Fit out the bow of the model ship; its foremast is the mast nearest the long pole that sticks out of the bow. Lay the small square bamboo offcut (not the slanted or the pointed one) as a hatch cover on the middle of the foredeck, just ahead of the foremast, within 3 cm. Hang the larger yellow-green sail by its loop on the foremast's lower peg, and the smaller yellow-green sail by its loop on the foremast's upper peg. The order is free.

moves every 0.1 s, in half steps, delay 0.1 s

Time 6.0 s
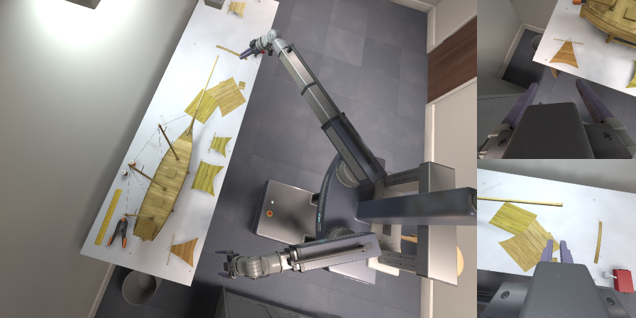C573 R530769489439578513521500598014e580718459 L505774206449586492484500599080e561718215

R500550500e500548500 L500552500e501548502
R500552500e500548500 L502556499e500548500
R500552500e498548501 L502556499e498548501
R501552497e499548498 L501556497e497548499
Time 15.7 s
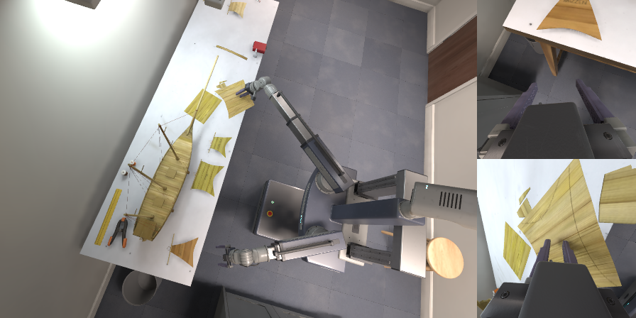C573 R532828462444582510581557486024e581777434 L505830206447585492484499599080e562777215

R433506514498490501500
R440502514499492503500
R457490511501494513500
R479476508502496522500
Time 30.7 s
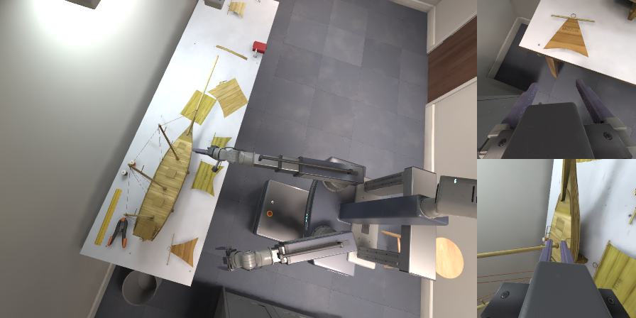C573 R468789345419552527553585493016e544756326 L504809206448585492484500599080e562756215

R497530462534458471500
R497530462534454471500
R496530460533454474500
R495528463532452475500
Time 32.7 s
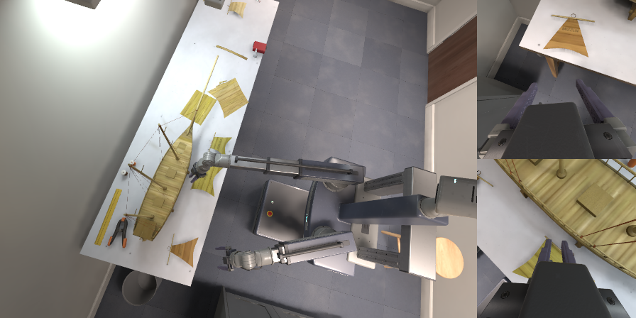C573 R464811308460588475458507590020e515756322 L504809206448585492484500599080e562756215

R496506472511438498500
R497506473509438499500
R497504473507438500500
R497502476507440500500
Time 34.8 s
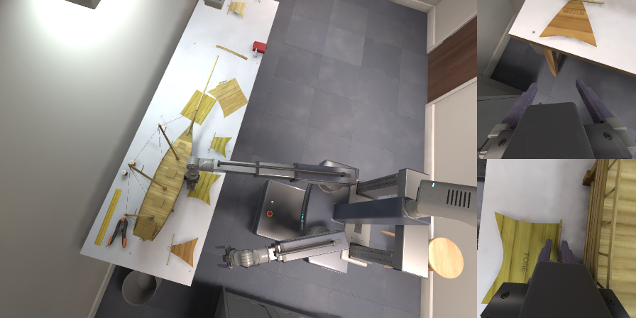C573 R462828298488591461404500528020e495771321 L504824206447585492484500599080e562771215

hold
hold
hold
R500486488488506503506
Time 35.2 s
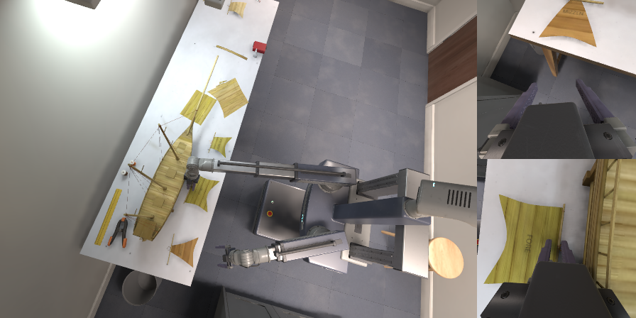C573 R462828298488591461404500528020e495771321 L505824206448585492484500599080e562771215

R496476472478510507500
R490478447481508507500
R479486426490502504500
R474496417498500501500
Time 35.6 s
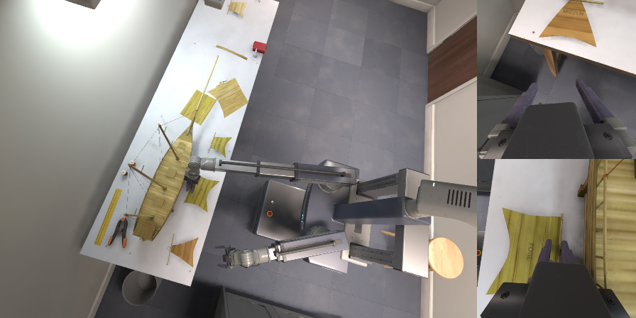C573 R461825292484587453405500533020e497771320 L505824206448585492484500599080e562771215

R473502427503500498500
R480506446508500497500
R486508466508500497500
R494504487506500498500
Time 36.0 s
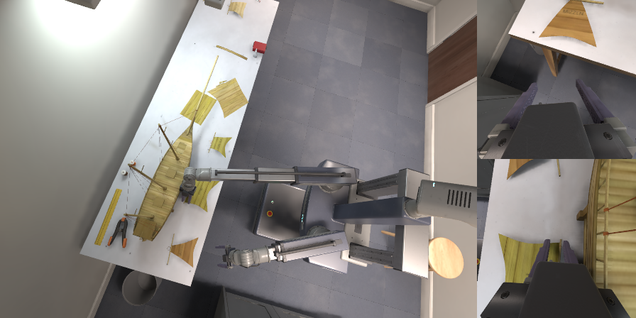C573 R456825278484587454405500532026e491771307 L504824206448585492484500599080e562771215

hold
hold
hold
R501506497508502497504
R498516494517502494500
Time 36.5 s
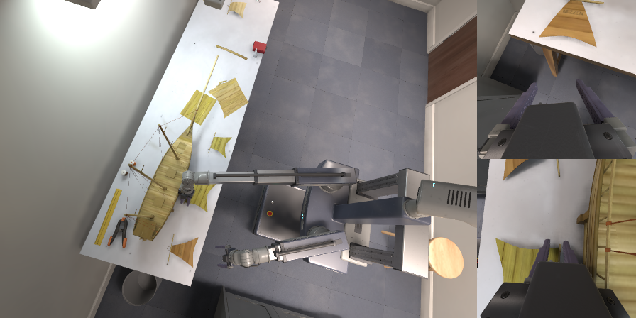C573 R455826276485589456405500532026e490771304 L505824206448585492484500599080e562771215

R498520494522502491500
R499518498524502492500
R500514500524500492500
R500512500521500492500
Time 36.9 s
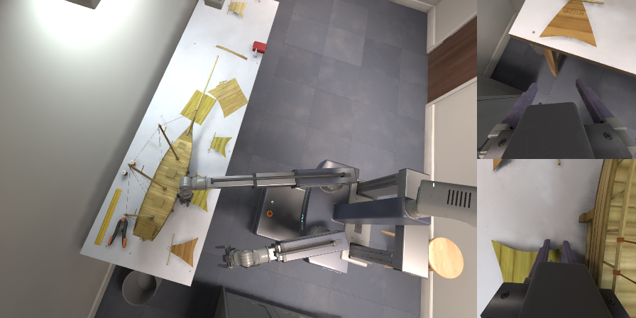C573 R455830275489594469406500534026e487771296 L504824206448585492484500599080e562771215

R499506503513500494500
R499504503506500498474
hold
hold
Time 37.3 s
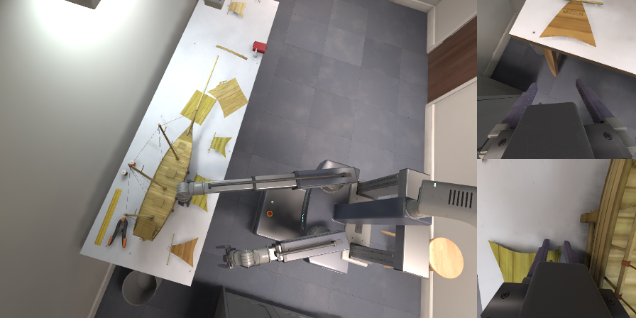C573 R455831275492597478406500534029e484770291 L505823206447585492484500599080e562770215

hold
hold
hold
hold
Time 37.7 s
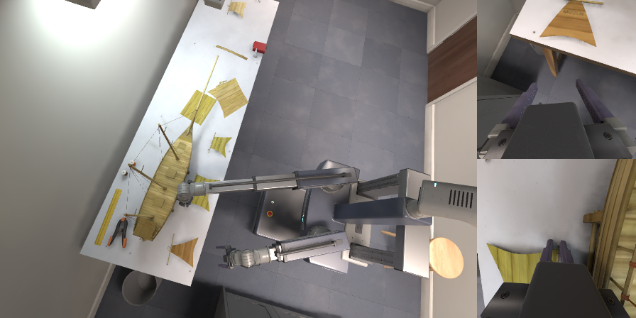C573 R456831275493597478406501534010e485771291 L505823206447585492484500599080e562771215

R492504503
hold
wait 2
R490500504 L497498502
R490488504e499486503 L496488500e500486500
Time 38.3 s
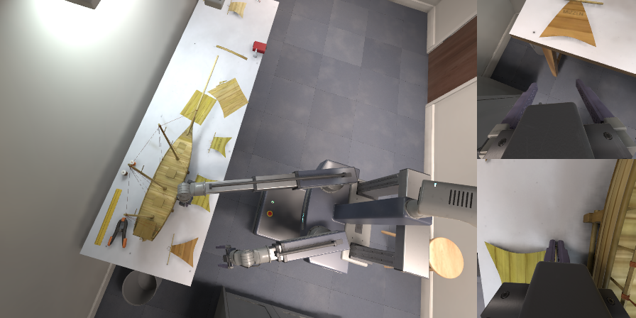C573 R456831275493597479406501534005e485771291 L505823206447585492484500599080e562771215

R492472503e499470503 L497470499e500470500
R498452501e502456503 L500452500e503456501
R503436501e503450505 L504438502e508450502
R501436502e504450507 L501436502e508450502
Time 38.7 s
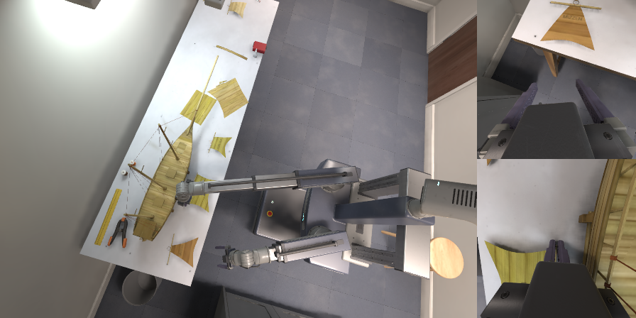C573 R455827275492597479406500534005e484766291 L504819206448585492484500599080e562766215

R503436501e503452505 L501438502e506452501
R503438501e501452502 L500442500e503452501
R501438502e501452502 L501442502e503452501
R501438502e499452503 L503442501e503452501
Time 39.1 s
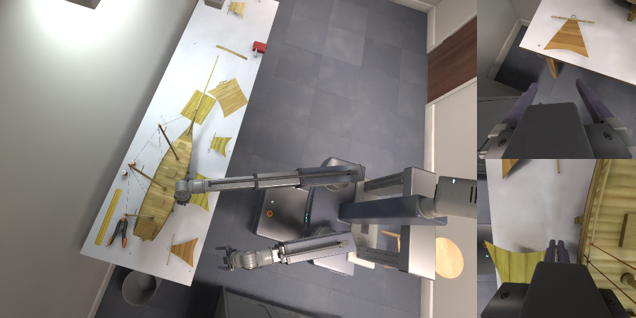C573 R455816275492597477406500534005e485755292 L504808206446584492484500599080e563755215

R500438500e500452500 L503442501e503452501
R502444499e499452498 L500446500e497452499
R502456499e498456494 L500458500e493456500
R501474502e498476497 Le493476500
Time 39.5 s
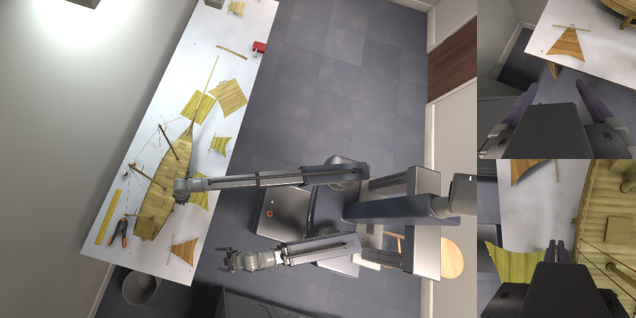C573 R455806275492597478406500534005e485745292 L505798206446584492484500599080e563745215

R501492502
L501500502
hold
hold
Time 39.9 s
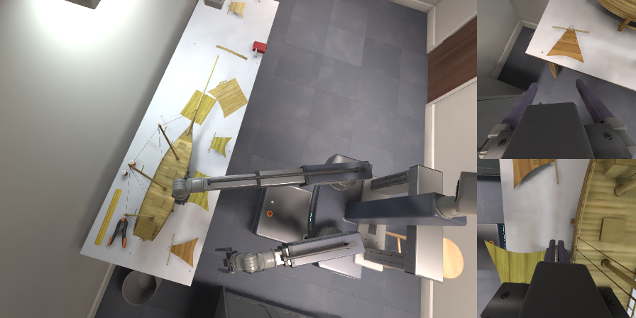C573 R455804275492597479406500534005e485742291 L504796206448585492484500599080e562742215

hold
R533494529499488506500
R567492557496474512500
R587488570492468517500
R587486563490466518500
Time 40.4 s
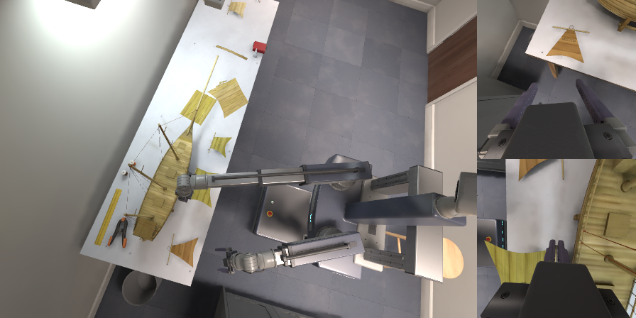C573 R461803280491597477403497526005e492742297 L504796206448585492484500599080e562742215

R581484553489466521500
R575482545488464522500
R568478537486466523500
R560474528484468524500
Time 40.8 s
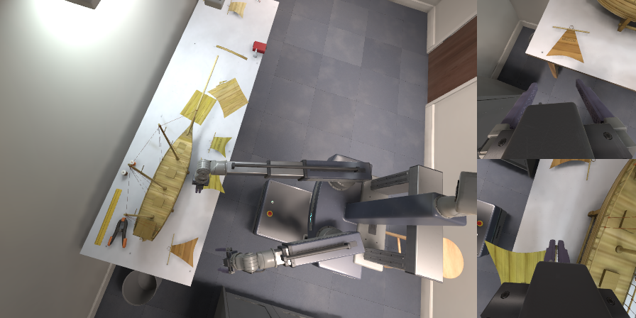C573 R477801291484593466401484503005e512742312 L504796206448585492484500599080e562742215

R551470520483470525500
R542464514482472528500
R535460511480474529500
R529456508480476532500
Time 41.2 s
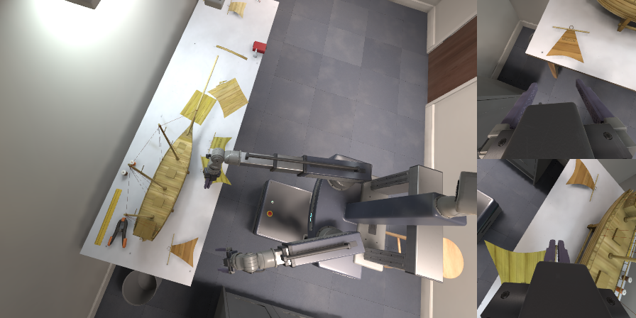C573 R488795296477584451407466485005e527742324 L504796206448585492484500599080e562742215

R520452506480480532500
R515448505480482532500
R510442505479484534500
R505438508479486537500
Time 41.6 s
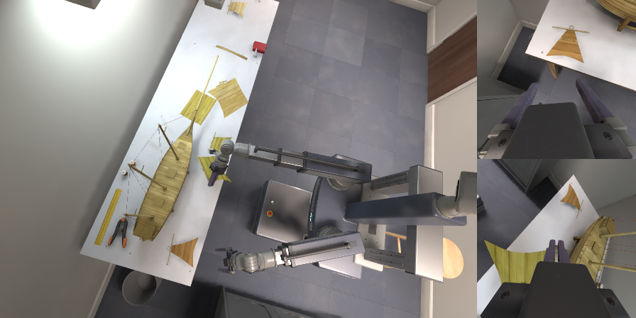C573 R492786297468570436420444479005e537742333 L505796206448585492484500599080e562742215

R501434509479488537500
R497432511479490537500
R495428515479492537500
R495424518479494537500
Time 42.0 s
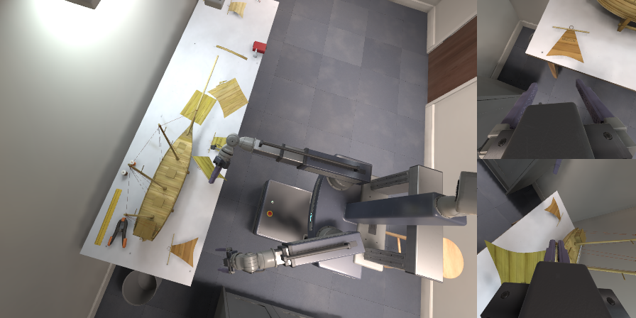C573 R493774299459550424439423482005e543742341 L505796206448585492484500599080e562742215

R492422521479496537500
R490418525480498539500
R489418531480502539500
R486422537480502536500
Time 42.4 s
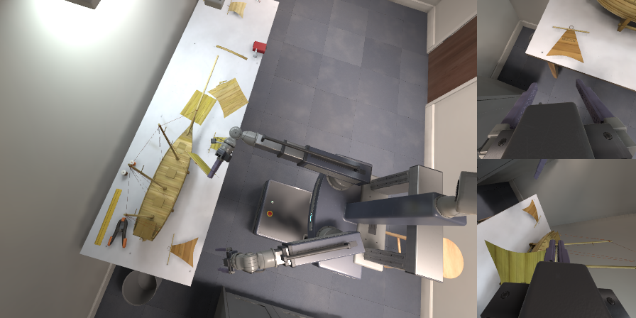C573 R491759303451526417462408493005e545742348 L505796206448585492484500599080e562742215

R467448549486502523500
R447476562
R434494568
R433498570
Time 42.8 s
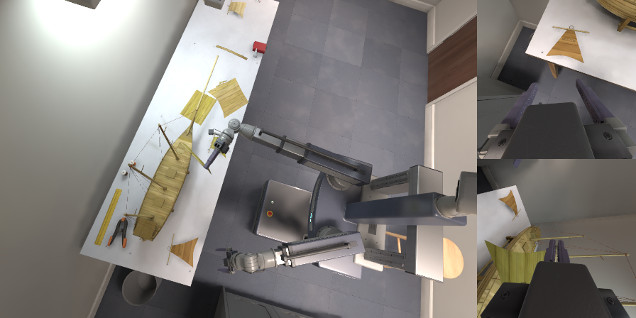C573 R485748313447509416478402503005e541742356 L505796206448585492484500599080e562742215

R433498570
R437500568
R450500555
R463498540
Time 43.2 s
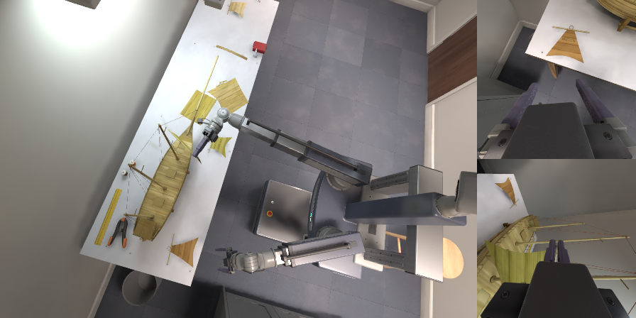C573 R471748327447509415478402503005e527742369 L504796206448585492484500599080e562742215

R482498521
hold
hold
hold
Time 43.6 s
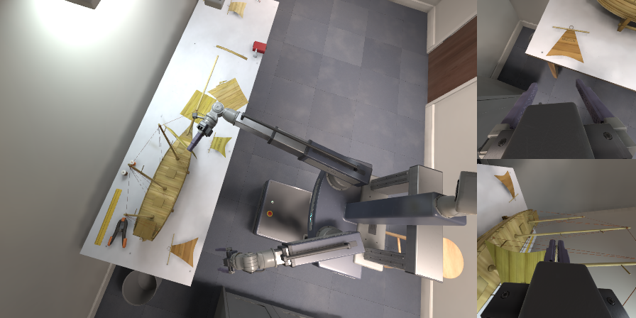C573 R466749332447509415478402503005e522742374 L504796206448585492484500599080e562742215

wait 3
R501498497
hold
R502498499501500502500
hold
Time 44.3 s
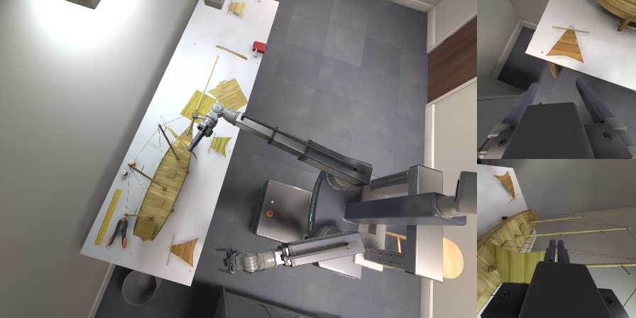C573 R466749332447509416478402503005e522742374 L504796206448585492484500599080e562742215

hold
hold
R497492483497500502500
R494486468
R494490464
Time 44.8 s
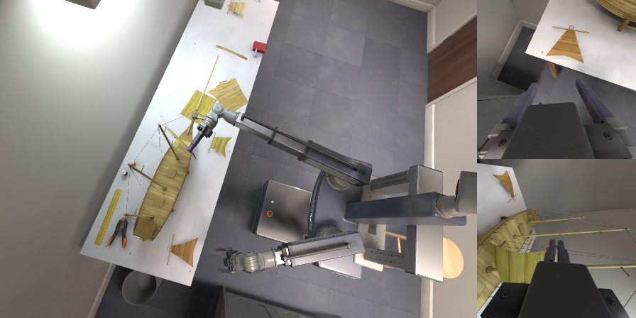C573 R466748330447508415479402503005e522742373 L505796206448585492484500599080e562742215

R494498471
R495504477502500499500
R494508480503500498500
R496508486503500498500
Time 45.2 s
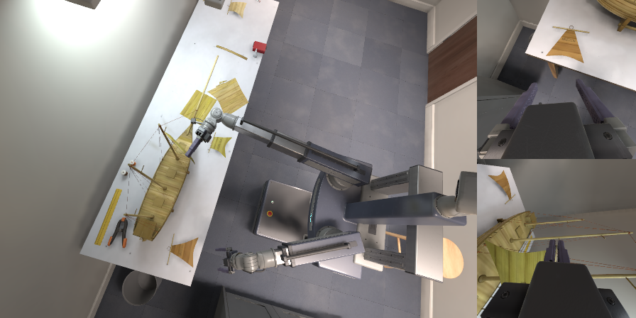C573 R464748324447508415479402503005e521742368 L504796206448585492484500599080e562742215

R497506492503500498525
hold
hold
hold
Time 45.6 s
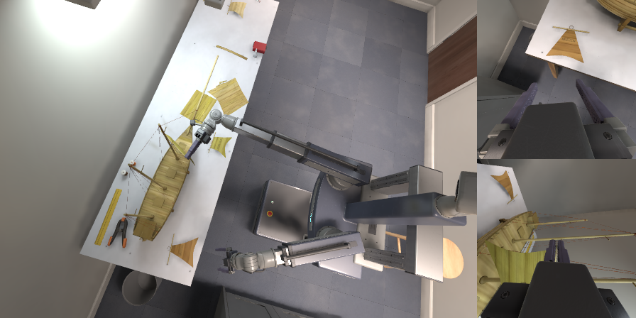C573 R464749323447511416478402502005e520742366 L504796206448585492484500599080e562742215

hold
hold
hold
hold
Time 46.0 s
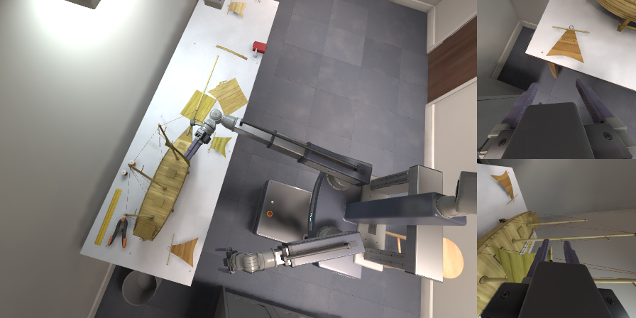C573 R464749322447511416478402502030e520742366 L504796206448585492484500599080e562742215

R504500500
R519502493502500499500
R537504484
R559504477502500499500
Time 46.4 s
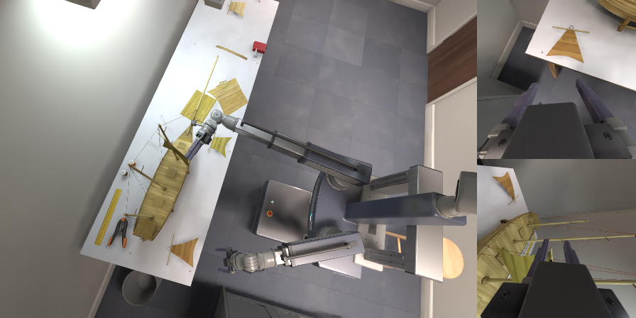C573 R466750322447511416477403501030e521742366 L504796206448585492484500599080e562742215

R571502477502500499500
R553500486
hold
L500498500
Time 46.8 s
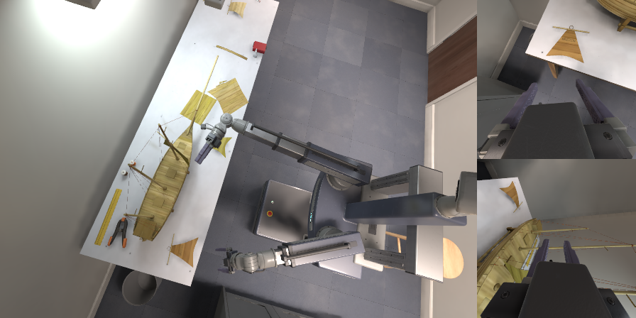C573 R477750318447513416477403500030e533742361 L505796206448585492484500599080e562742215

hold
hold
R502498499
hold
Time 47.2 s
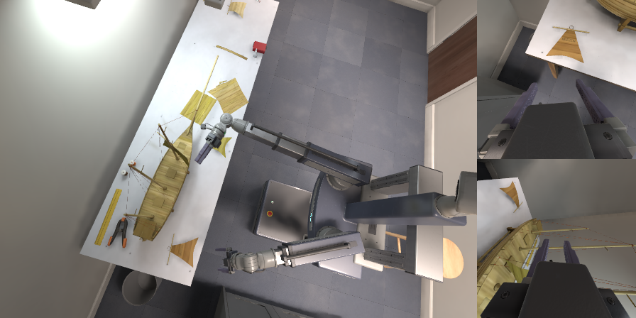C573 R477750318447513416477403500030e533742361 L505796206448585492484500599080e562742215

hold
hold
hold
hold
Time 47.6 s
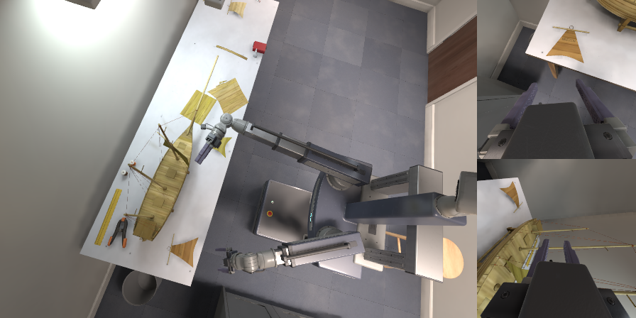C573 R477750318447513416477403500030e533742361 L504796206448585492484500599080e562742215

hold
hold
hold
hold
